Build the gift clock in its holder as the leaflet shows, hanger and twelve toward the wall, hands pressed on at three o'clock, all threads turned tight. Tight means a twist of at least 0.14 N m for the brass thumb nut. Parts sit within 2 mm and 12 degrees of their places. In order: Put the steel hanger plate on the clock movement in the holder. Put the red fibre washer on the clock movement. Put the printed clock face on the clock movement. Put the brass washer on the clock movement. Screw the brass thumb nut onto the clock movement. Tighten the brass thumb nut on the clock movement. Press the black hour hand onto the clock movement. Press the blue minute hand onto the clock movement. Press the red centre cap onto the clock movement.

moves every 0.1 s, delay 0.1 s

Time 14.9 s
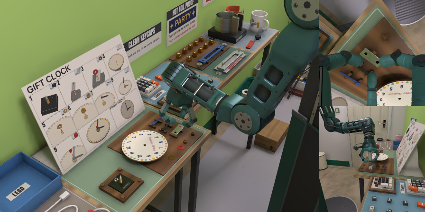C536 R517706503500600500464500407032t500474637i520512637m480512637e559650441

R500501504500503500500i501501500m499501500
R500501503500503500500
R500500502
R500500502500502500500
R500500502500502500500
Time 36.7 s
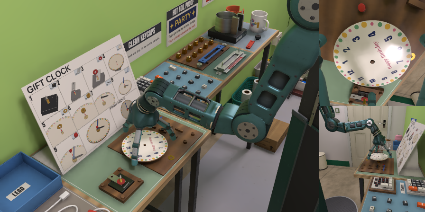C536 R487708477500600500569500427148t500407648i582548646m418547646e558651434

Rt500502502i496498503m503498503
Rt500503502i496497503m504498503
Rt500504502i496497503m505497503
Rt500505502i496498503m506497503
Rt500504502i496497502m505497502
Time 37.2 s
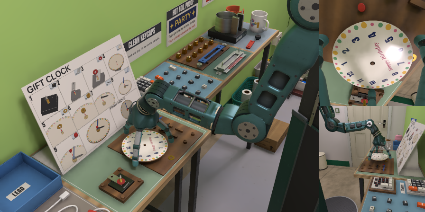C536 R487709477500600500569500427148t500410649i577544650m423544650e558651434

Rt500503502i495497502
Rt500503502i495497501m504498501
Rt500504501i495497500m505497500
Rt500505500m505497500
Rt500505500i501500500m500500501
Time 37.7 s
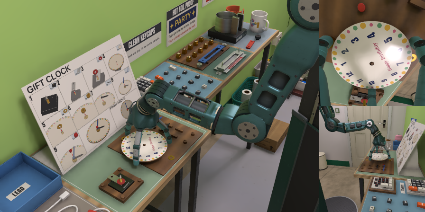C536 R487709477500600500569500427148t500416652i571541652m429541652e558651434

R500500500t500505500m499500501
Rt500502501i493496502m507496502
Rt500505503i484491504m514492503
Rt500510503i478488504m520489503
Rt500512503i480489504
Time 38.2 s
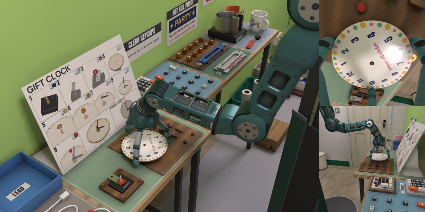C536 R487709477500600500569500427144t500419653i570540652m431540652e558651434

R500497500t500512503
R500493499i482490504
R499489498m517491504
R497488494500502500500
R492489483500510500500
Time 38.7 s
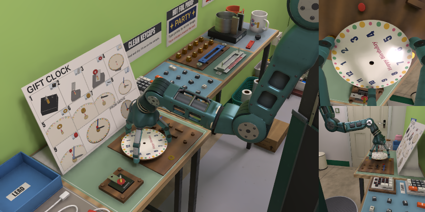C536 R487706477500600500569500427143t500420653i569540652m432539652e558651434

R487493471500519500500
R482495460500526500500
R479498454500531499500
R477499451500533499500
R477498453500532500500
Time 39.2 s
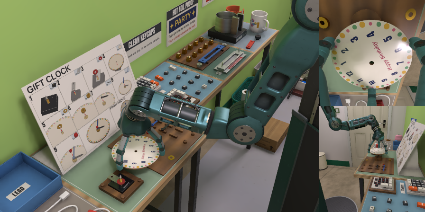C536 R479703461500600500538500407143t500420653i569540652m432539652e550649431

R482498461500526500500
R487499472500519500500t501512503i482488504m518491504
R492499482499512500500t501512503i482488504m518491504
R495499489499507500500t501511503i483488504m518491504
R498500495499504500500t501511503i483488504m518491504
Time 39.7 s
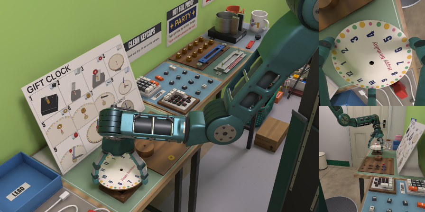C536 R471702442500600501496501400143t500420653i569540652m432539652e536644425

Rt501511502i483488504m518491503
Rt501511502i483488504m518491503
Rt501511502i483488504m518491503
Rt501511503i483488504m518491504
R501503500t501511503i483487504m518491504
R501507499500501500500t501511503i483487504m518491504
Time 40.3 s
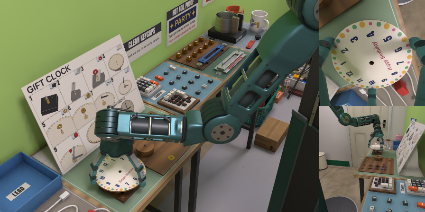C536 R470702441500600500493500400143t500420653i569540652m432539652e535643424

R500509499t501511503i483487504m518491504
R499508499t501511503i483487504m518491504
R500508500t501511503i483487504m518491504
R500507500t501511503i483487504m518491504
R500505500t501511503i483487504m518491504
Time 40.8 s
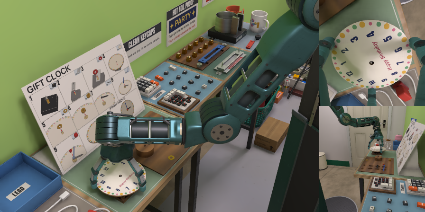C536 R470707441500600500492500400143t500419653i569540652m432539652e534643424

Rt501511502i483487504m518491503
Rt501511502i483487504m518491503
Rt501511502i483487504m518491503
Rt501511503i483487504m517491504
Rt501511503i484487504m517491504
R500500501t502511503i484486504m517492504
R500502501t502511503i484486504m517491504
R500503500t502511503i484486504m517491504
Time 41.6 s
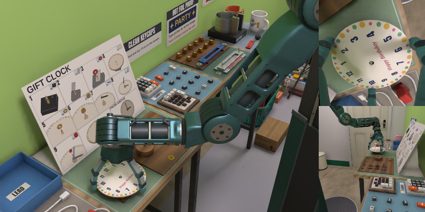C536 R470708441500600500492500400143t500420653i569540652m432539652e534643424

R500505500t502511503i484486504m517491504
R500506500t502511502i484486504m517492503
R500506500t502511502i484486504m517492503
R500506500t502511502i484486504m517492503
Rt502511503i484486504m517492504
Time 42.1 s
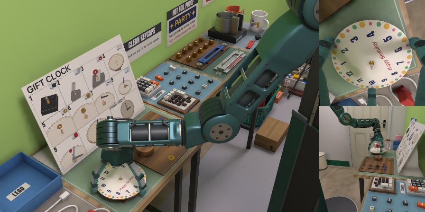C536 R470710441500600500492500400143t500420653i569540652m432539652e534642424

R500501500t502511503i484486504m517492504
Rt502511503i484486504m517492504
Rt502511503i484486504m517492504
Rt501509502i488489503m513494503
Rt500503500i496497501m504498501
Rt500499500i501500500m499500500
Ri501501500m499501500
Rt500498500m499501500
Rt500498500i501501500m498501500
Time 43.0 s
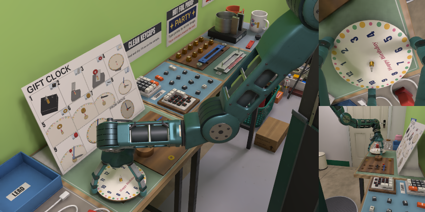C536 R470711441500600500492500400147t500418653i571541652m430540652e534642424

Rt500494498i505503499m495503499
Rt500493497i507504497m493504497
hold
Rt500497498
Rm498501499
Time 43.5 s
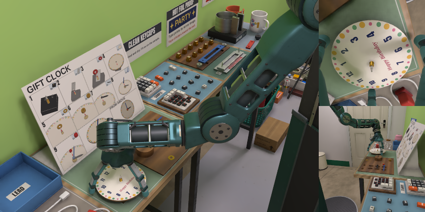C536 R470711441500600500492500400148t500410650i578545649m423544650e534642424

hold
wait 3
R500496500
R500492500
R500490500
R501490500
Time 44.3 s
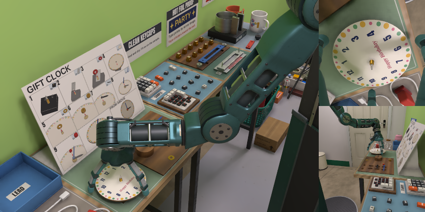C536 R470710441500600500492500400148t500410649i579545649m422545649e534642424

R501490500
R500491500
hold
R500498500
hold
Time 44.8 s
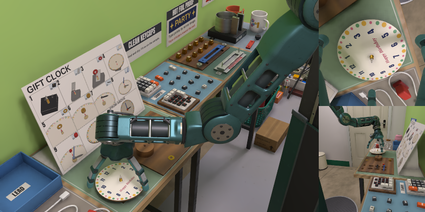C536 R470705441500600500492500400148t500410649i579545649m422545649e534643424

hold
hold
Rt500501501i499499501m501500501
Rt500503502i497498502m502499502
Rt500505503i495497503m504498503
Rt500505503i495497503m505497503
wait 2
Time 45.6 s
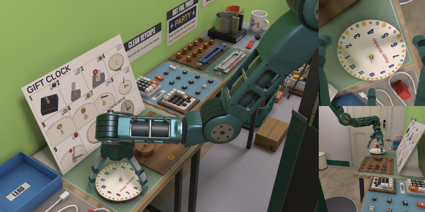C536 R470705441500600500492500400148t500414652i575543651m425543652e534643424

Rt500501500
hold
Rt500503499i497498500m503498500
Rt500508500i492496500m507496500
R501500500t500512500i489494500m510494500
R501500501t500511500i490494500m510494500
R501499501500499500500t500508500i490494500m509495500
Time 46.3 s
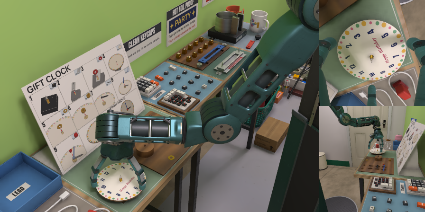C536 R470705441500600500492500400136t500423653i566538653m434538653e535643424

R501499501t500505500i490494500m509495500
R502500501t500505500i490494500m509495500
R502500501t500506500i490494500m509495500
R501499501500499500500t500507500i490494500m509495500
R501499501t500508500i490494500m510494500
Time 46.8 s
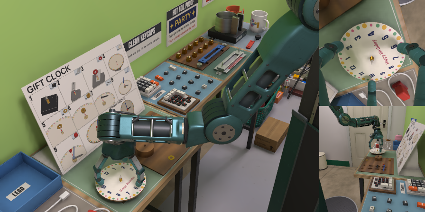C536 R471705442500600500493500400107t500435653i551529652m447530653e536643425

R501499501t500508500i490494499m510494500
R501500501t500508500i490494494m510494498
R501500501500499500500t500509500i490494490m510494493
R502500501t500508500i489494486m510494489
R502499501t500510498i490494489m511494486
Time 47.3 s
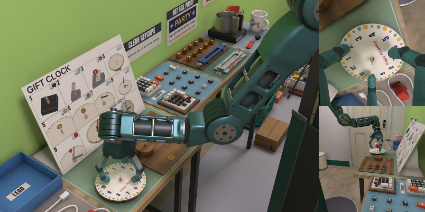C536 R472705442500600500494500400075t500447653i535520647m462522651e536644425

R501499501t500512492i490494493m510494489
R501499501t500512489i491495498m509495494
R501500501500499500500t500512486i495497499m508495498
R501500501t500511491i496498500m505497500
R501499501t500509495m504498500
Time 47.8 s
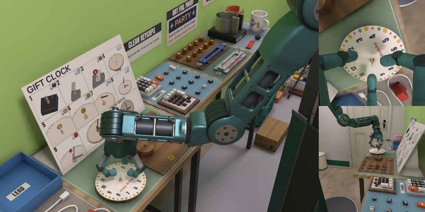C536 R472704443500600500495500400041t500465642i521512637m477513636e537644425

R502499501t500507498
R502500501500499500500t500506499
R501500501t500499501
R501499502t500503500
R502499502500499500500
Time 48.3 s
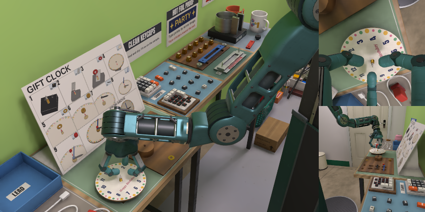C536 R473704443500600500496500400029t500475637i519511637m481511636e538645425

R503500502
R503500502500499500500
R503499502500499500500
R504499503500498500500
R512498509500494500500
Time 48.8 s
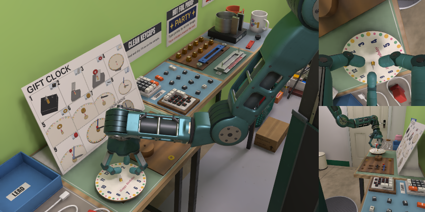C536 R474704444500600500498500400028t500477637i519511637m481511636e540646426

R522497516500490500500
R532498523500487500500
R537499528500485500500
R539500530500484500500
R538502529501484500500
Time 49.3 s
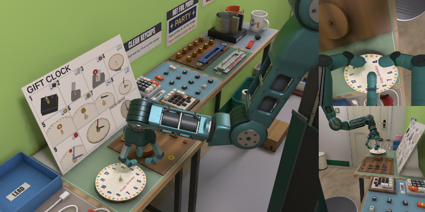C536 R487703454500600500517499401028t500478637i519511637m481511636e555651428

R536507528501484500500
R533511525500485500500
R525512519500488500500
R517511513501492500500
R510508508501495500500
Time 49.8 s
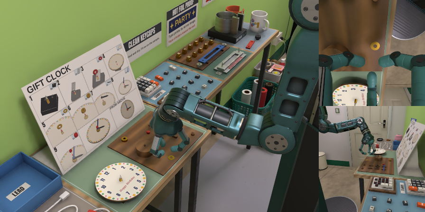C536 R505706467500600499543499410028t500478637i519511637m481511636e573654426

R506505505500497500500
R503503502
hold
hold
hold
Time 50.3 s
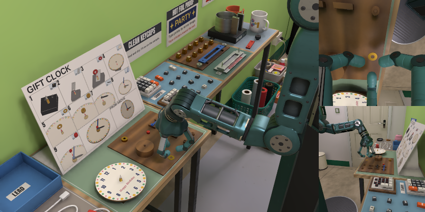C536 R508709470500600500548500412028t500478637i519511637m481511636e576654425

R500507499500497500500
R500514499500494500500
R500516499500494500500
R500515499500495500500
R501511500
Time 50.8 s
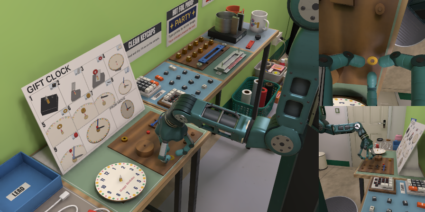C536 R508715469500600500554500416028t500478637i519511637m481511636e576654425

R500507500
R500504500
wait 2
R500501500500500500500t500502500i498499500m502499500
Rt500504500i496498500m504498500
hold
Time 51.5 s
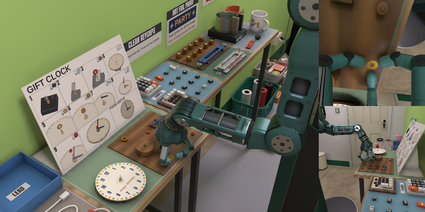C536 R508717469500600500555500417027t500478636i519511636m481511636e577654425

Rt500504500i496498500m504498500
Rt500503500i496498500m504498500
Rt500503500i496498500m504498500
Rt500503500i496498500m504498500
Rt500499500i499500500m501500500
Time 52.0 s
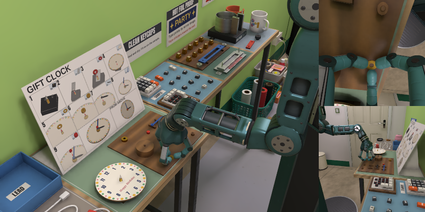C536 R508717469500600500555500417015t500484636i514508636m486508636e577654425

Rt500501499i497498498m503498498
Rt500502498i496498497m504498497
hold
R500498500
R500494499
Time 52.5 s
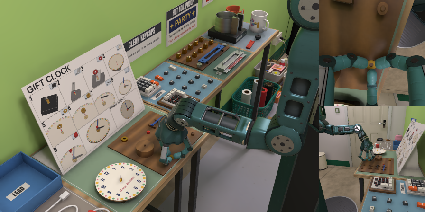C536 R508717469500600500555500417015t500483636i513508636m487508636e577654425

R498490499
R496487497
R487486491500502500500
R478487483500505500500
R468488476500507500500
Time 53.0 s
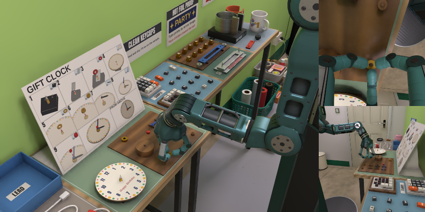C536 R506712467500600500554500416015t500483636i513508636m487508636e576654425

R461489472500508500500
R458490469500508500500
R458490469500508500500
R460489469499508500500
R462489471499507500500
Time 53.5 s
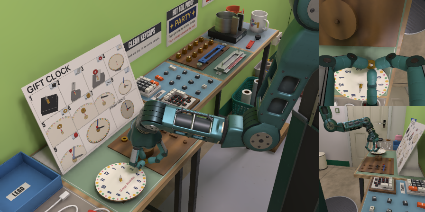C536 R486706453500600501542501409015t500483636i513508636m487508636e559652427

R469492477500506500500
R478494483500505500500
R486496490
R491497494499501500500
hold
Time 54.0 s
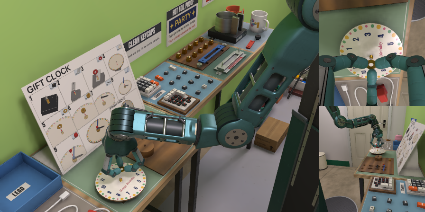C536 R471702442500600500532500405015t500483636i513508636m487508636e543647425

hold
hold
R500500500
R500501499
R500507499
R501513498
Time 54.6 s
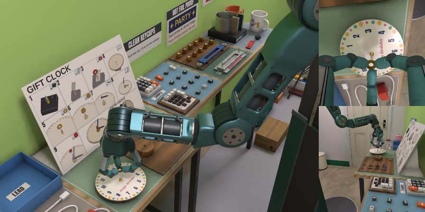C536 R470702441500600500532500405015t500483636i513508636m487508636e542646425

R501513499
R500511499
R500510500
R500510500
R500508500
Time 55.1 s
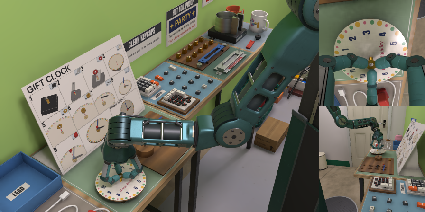C536 R470708441500600500532500405015t500483636i513508636m487508636e542646425

R500506500
R500505500
R500504500
R500504500
R500504500
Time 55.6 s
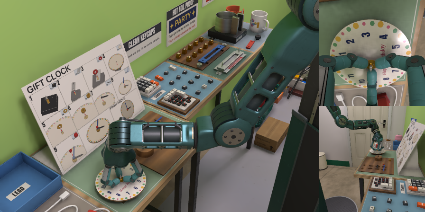C536 R470712441500600500532500405015t500483636i513508636m487508636e541646425

R500503500
hold
hold
Rt500501499i498498499m502498499
Rt500501500i499500500m501500500
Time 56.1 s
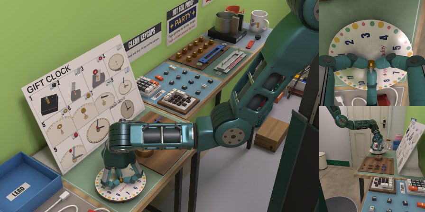C536 R470713441500600500532500405015t500483636i513508636m487508636e541646425

Rt500499500i501501500m499501500
Rt500498500i502501500m498501500
Rt500497500i503502500m497502500
Rt500496500i504502500m497502500
Rt500495500i504502500m496502500
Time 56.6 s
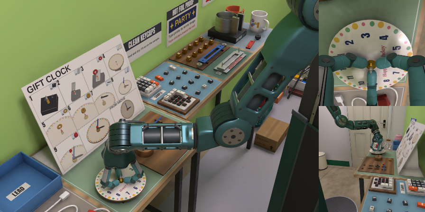C536 R470713441500600500532500405018t500482636i515509636m485509636e541646425

Ri504502500m496502500
Rt500497501i503502501m497502501
Rt500498501m499501501
R500498500
R500494500
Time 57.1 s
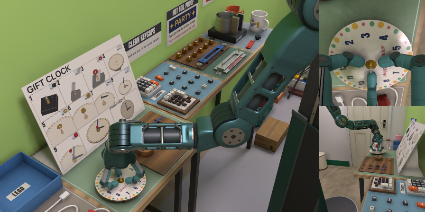C536 R470713441500600500532500405027t500477636i519511636m482511636e541646425

R500489500t500501500
R500483501t500502500i499500500
R500481511t500501500i501500500m499501500
R499482528
R498488543
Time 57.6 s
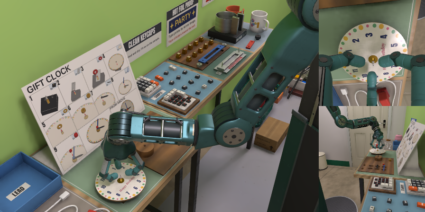C536 R470705444500600500532500405027t500478636i519511637m481511637e542647425

R497494551
R498499554
R498500555
R499502553
R498506552
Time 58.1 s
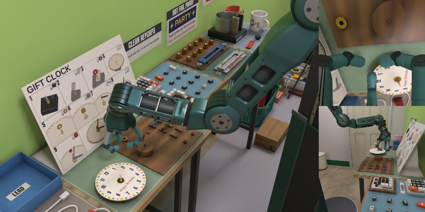C536 R470703471500600499532499405029t500478636i520511637m480511637e539644435

R499511545
R499512533
R499510521
R499507513
R500504506
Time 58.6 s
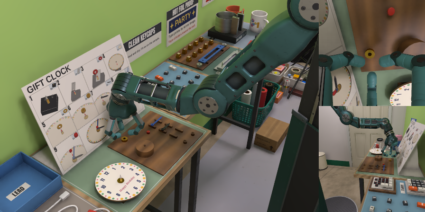C536 R469708490500600499532499405029t500478636i520511637m480511637e534640445

R500501502
hold
hold
hold
R500508500
R500515500
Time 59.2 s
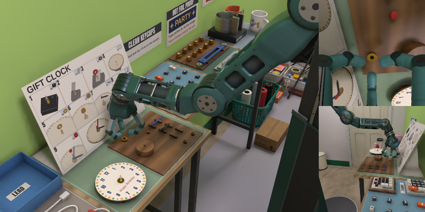C536 R469709491500600500532500405029t500478636i520511637m480511637e533639446

R500517500
R500515500
R500511500
R500507500t500503500i497498500m503498500
Rt500505500i495497500m505497500
